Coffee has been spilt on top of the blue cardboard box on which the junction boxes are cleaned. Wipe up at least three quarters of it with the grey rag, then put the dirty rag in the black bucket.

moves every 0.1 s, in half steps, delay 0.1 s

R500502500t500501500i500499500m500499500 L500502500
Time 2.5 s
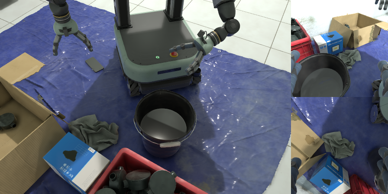C552 R421661439500600500597500525126t500425646i512574647m488574647e434592459 L536666428416540463462504592126t500575645i512426647m488426647e581627469

R501504493500504500500t500512500i500488500m500488500 L508492500
R502506480499512501500 L521476500
R505510462496522502500t500510499i500490499m500490499 L541452502
R507514444494532503500t500502500i500501500m500501500 L558432504
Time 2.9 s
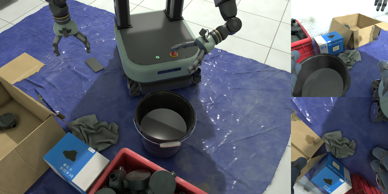C552 R421661437500600500598500520109t500436646i512562647m488562647e434593458 L538663428416540463462504592126t500575645i512426647m488426647e582625470

R508518432493540502500t500509502i500493501m500493501 L571416505
R508520426493544502500t500499500i500497500m500497500 L577408505
R509520425492544500500t500500499 L579404505
R509520425492544500500t500500499i500499500m500499500 L579404505
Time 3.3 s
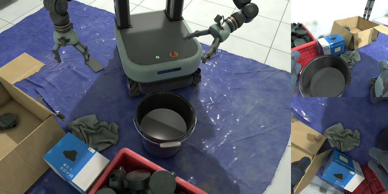C552 R422664425498600496600502496100t500440647i512558647m488558647e435595449 L550648429416540463462504592126t500575645i512426647m488426647e591613471

R509520427492544500500t500513501i500491501m500491501 L577406505
R508518429493544499500t500501500i500501500m500501500 L574408505
R507516439493538499500t500505500i500496500m500496500 L565422506
R505514450493530499500t500495499i500504499m500504499 L551438503
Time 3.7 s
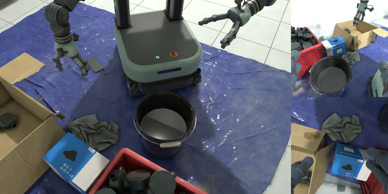C552 R424667412496600492595501469093t500445647i512555648m488555648e436599439 L564631430416540463462504592126t500575645i512426647m488426647e602599472

R504510469494518500500t500496499i500503499m500503499 L534462501
R502506486497508500500
R501502496
L500502500
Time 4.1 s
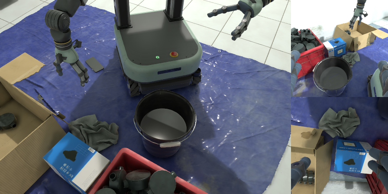C552 R424669406496599490591500459099t500441646i512557647m488557647e437600434 L570624431416540463462504592126t500575645i512426647m488426647e608593473

hold
hold
L500502500
hold
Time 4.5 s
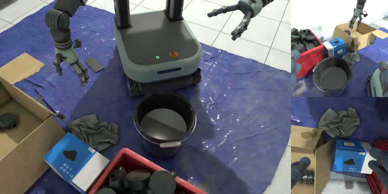C552 R425669406496599490591500459099t500441645i512558647m488558647e437600434 L570624431416540463462504592126t500575645i512426647m488426647e608593473

R500504500 L500504500
hold
hold
hold
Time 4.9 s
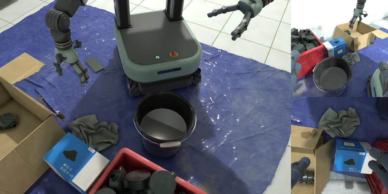C552 R424669406496599490591500459099t500441645i512558647m488558647e437600434 L570624431416540463462504592126t500575645i512426647m488426647e608593473

hold
R500506500 L500506500
R500512500e500508500 L500512500e500508500
R500522500e500518500 L500522500e500518500
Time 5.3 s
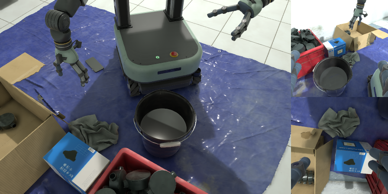C552 R424669406496599490591500459099t500441645i512558647m488558647e437601434 L570624431416540463462504592126t500575645i512426647m488426647e608593473

R500530500e500526500 L500530500e500526500
R500538500e500534500 L500538500e500534500
R500546500e500542500 L501546499e500542500
R500554500e500548500 L501554499e501548499
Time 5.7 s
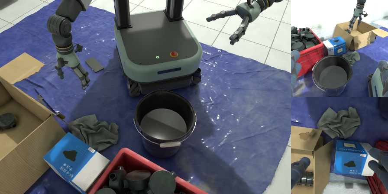C552 R424675406496599490591500459099t500441645i512558647m488558647e437605434 L570630431416540463462504592126t500575645i512426647m488426647e608598473

R500554500e500548500 L500554500e501548499
R500556500e500550500 L500556500e500550500
R500550500e500546500 L500550500e500546500
R500548500e500544500 L500550500e500546500
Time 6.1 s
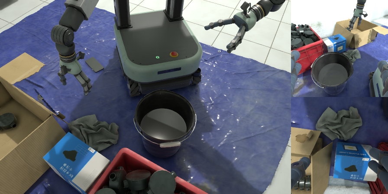C552 R424684406496599490591500459099t500441645i512558647m488558647e437614434 L570639430416540463462504592126t500575645i512426647m488426647e608607472

R500552500e500548500 L500552500e500548500
R500554500e500550500 L500554500e500550500
R500556500e500552500 L500556500e500552500
R500556500e500552500 L500556500e500552500
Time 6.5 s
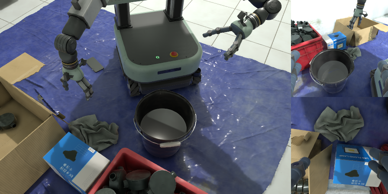C552 R424694406496599490591500459099t500441645i512558647m488558647e437624434 L570649430416540463462504592126t500575645i512426647m488426647e608616472

R500556500e500552500 L500556500e500552500
R500556500e500552500 L500556500e500552500
R500556500e500552500 L500556500e500552500
R500556500e500552500 L500558500e500554500
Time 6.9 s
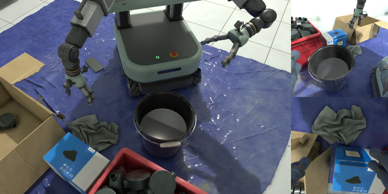C552 R424703406496599490591500459099t500441645i512558647m488558647e437634434 L570658430416540463462504592126t500575645i512426647m488426647e608626472

R500558500e500552500 L500558500e500554500
R501554501e500550500 L500556500e500550500
R501552501e500548500 L500552500e500548500
R500552500e500550500 L503554500e500550500
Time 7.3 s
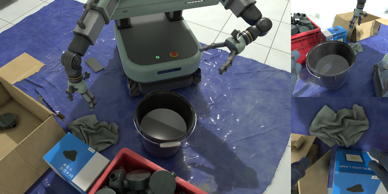C552 R424713407496599490591500459099t500441645i512558647m488558647e437643434 L570668430416540463462504592126t500575645i512426647m488426647e608636472

R500556500e499552499 L501556501e500552500
R500558500e499554499 L500558500e500554500
R500558500e500554500 L500558500e500552500
R500554500e500548500 L500554500e499550499
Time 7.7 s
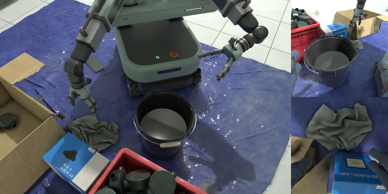C552 R424723407496599490591500459099t500441645i512558647m488558647e437653434 L570678431416540463462504592126t500575645i512426647m488426647e608645472

R500550500e500544500 L500550500e500546500
R500544500e500540500 L500544500e500540500
R500544500e500542500 L500544500e500542500
R500550500e500548500 L500550500e500548500
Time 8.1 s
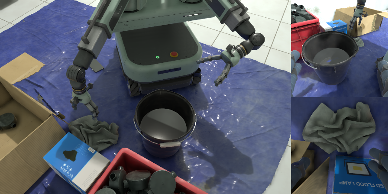C552 R424731407496599490591500459099t500441645i512558647m488558647e437662434 L570687431416540463462504592126t500575645i512426647m488426647e608654472

R500556500e500552500 L500556500e500552500
R500558500e500554500 L500558500e500554500
R500558500e500554500 L500558500e500554500
R500558500e500554500 L500558500e500554500
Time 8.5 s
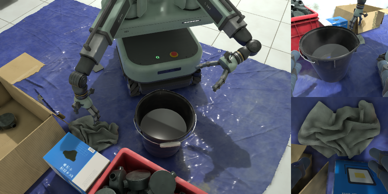C552 R424741407496599490591500459099t500441645i512558647m488558647e437671434 L570696431416540463462504592126t500575645i512426647m488426647e608663472

R500558500e500554500 L500558500e500554500
R500556500e500552500 L500556500e500552500
R500552500e500550500 L500554500e500550500
R500548500e500544500 L500548500e500546500
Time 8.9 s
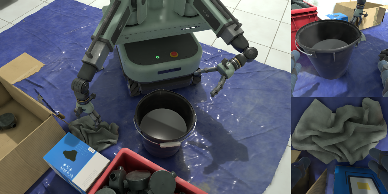C552 R424751407496599490591500459099t500441645i512558647m488558647e437681434 L570706431416540463462504592126t500575645i512426647m488426647e608673472

R500542500e500540500 L500542500e500540500
R500534500 L500534500
R500524500e500522500 L500526500e501522501
R500516500 L500516500
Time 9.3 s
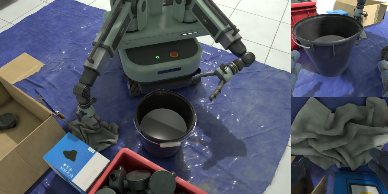C552 R424758407496599490591500459099t500441645i512558647m488558647e437689434 L570713431416540463462504592126t500575645i512426647m488426647e608681473

hold
hold
hold
hold
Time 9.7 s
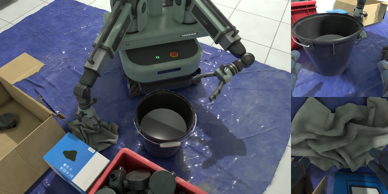C552 R424759407496599490591500459099t500441645i512558647m488558647e437691434 L570714431416540463462504592126t500575645i512426647m488426647e608683473

R500522500t500512500i500490500m500490500
R500544500t500515500i500488500m500488500
R500572500t500512500i500488500m500488500
R500586500499502501500t500505500i500489500m500489500
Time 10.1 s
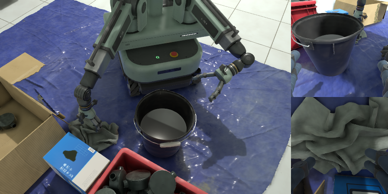C552 R424764407496599490591500459079t500452646i512548647m488548647e437693434 L570714431416540463462504592126t500575645i512426647m488426647e608683473

R501582501t500502500i500495500m500495500
R501566501497500500500t500503500i500495500m500495500
R500540500t500497500i500498500m500498500
R500518500t500508499i500489499m500489499
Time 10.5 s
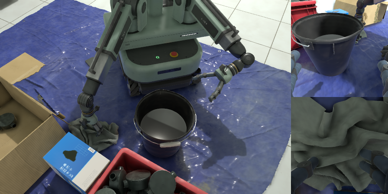C552 R424777407495599489591500458067t500456646i512541647m488541647e437705433 L570714431416540463462504592126t500575645i512426647m488426647e608683473

Rt500519497i500481497m500481497
Rt500524496i500480496m500480496
Rt500516497i500485498m500485498
Rt500506500i500491500
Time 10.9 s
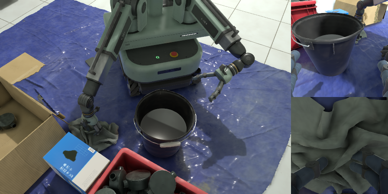C552 R424778407495599489591500459030t500475643i512522644m488522644e437706434 L570714431416540463462504592126t500575645i512426647m488426647e608683473

Rt500488503i500514503m500514503
Rt500482503i500521503m500521503
hold
hold
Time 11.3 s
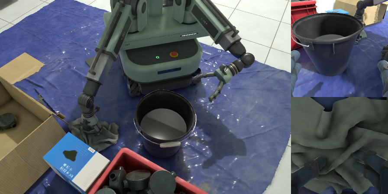C552 R424778407495599489591500459051t500465645i512533647m488533646e437706434 L570714431416540463462504592126t500575645i512426647m488426647e608683473

hold
R500504500
R500508500
R500510500
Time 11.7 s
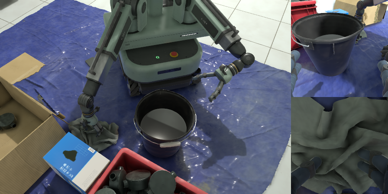C552 R424778407495599489591500459061t500461645i512538647m488539646e437706434 L570714431416540463462504592126t500575645i512426647m488426647e608683473

hold
hold
hold
R500504500
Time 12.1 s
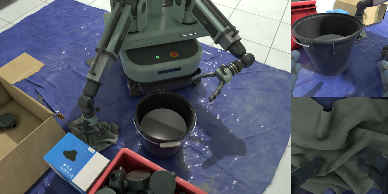C552 R424779407495599489591500459061t500460645i512539647m488539646e436707434 L570714431416540463462504592126t500575645i512426647m488426647e608683473

R500508500
R500512500
R500514500
R500516500
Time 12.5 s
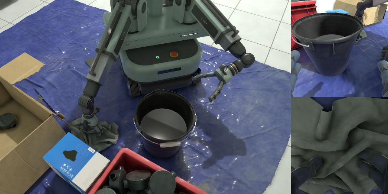C552 R424780407495599489591500459061t500460645i512539647m488539646e436708433 L570714431416540463462504592126t500575645i512426647m488426647e608683473

R500502500
hold
hold
Ri500501500
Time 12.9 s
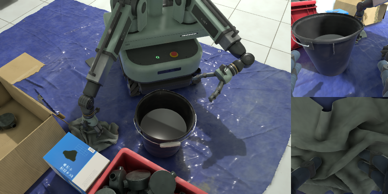C552 R424780407496599489591499459061t500460645i512539646m488539646e436708433 L570714431416540463462504592126t500575645i512426647m488426647e608683473

hold
hold
Rt500501500i500499500m500499500
Rt500505500i500495500m500495500
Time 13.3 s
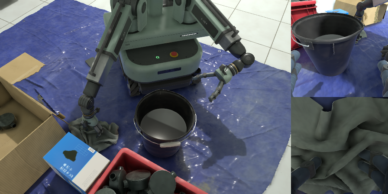C552 R424780407496599489591499459061t500460645i512539646m488539646e436708433 L570714431416540463462504592126t500575645i512426647m488426647e608683473

hold
Rt500505500i500495500m500495500
Rt500505500i500495500m500495500
Rt500505500i500495500m500495500
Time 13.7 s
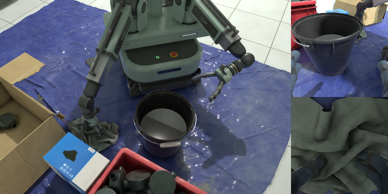C552 R425780407495599489591499459051t500466645i512534646m488534647e436708433 L570714431416540463462504592126t500575645i512426647m488426647e608683473

Rt500505500i500495500m500495500
Rt500505500i500495500m500495500
Rt500505500i500495500m500495500
Rt500505500i500495500m500495500
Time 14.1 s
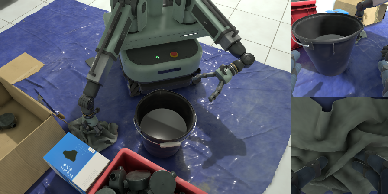C552 R425780407495599489591499459040t500472645i512529647m488528647e436708433 L570714431416540463462504592126t500575645i512426647m488426647e608683473

Rt500505500i500495500m500495500
Rt500505500i500495500m500495500
Rt500505500i500495500m500495500
Rt500505500i500495500m500495500
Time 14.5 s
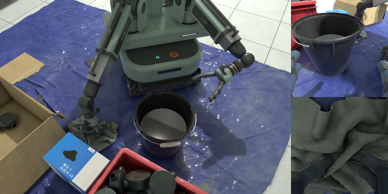C552 R424780407495599489591499459028t500478645i512524646m488522647e436708433 L570714431416540463462504592126t500575645i512426647m488426647e608683473

Rt500505500i500495500m500495500
Rt500505500i500495500m500495500
Rt500505500i500495500m500495500
Rt500505500i500495500m500495500
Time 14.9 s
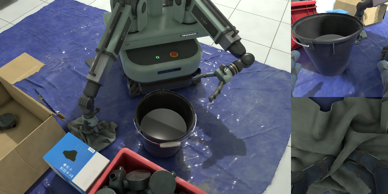C552 R424780407495599489591500459016t500484645i512518646m488516647e436708433 L570714431416540463462504592126t500575645i512426647m488426647e608683473

Rt500505500i500495500m500495500
Rt500505500i500495500m500495500
Rt500505500i500495500m500495500
Rt500505500i500495500m500495500
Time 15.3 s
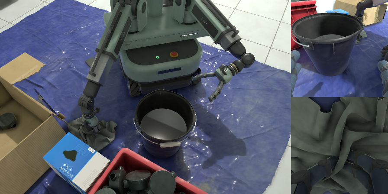C552 R424780407495599489591500459004t500490645i512513646m488510647e436708433 L570714431416540463462504592126t500575645i512426647m488426647e608683473

Rt500505500i500495500m500495500
Rt500505500i500495500m500494500
Rt500506500i500495500m500494500
Rt500502499i500494500m500492499
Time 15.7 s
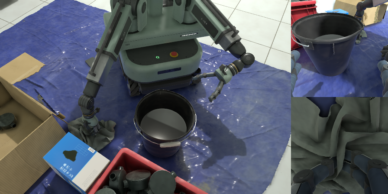C552 R425780406495599489591499459000t500493647i512509647m488508648e436708433 L570714431416540463462504592126t500575645i512426647m488426647e608683473

Ri500494499m500495498
Rt500506498i500497499m500494497
Rt500516493i500491496m500487494
Rt500525487i500485492m500480490
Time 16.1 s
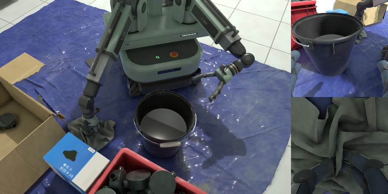C552 R425780406496599489591499459000t500492647i512506647m488506648e436708433 L570714431416540463462504592126t500575645i512426647m488426647e608683473

Rt500529482i500480489m500476487
hold
hold
hold
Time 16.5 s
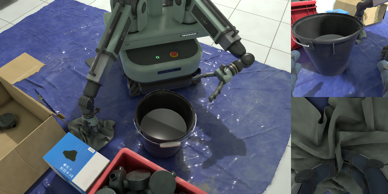C552 R424780407495599489591500459000t500495646i512506647m488505648e436708433 L570714431416540463462504592126t500575645i512426647m488426647e608683473

R500480497499500501500
R500456494496500502500
R501422490492498503500
R502398486490498505500
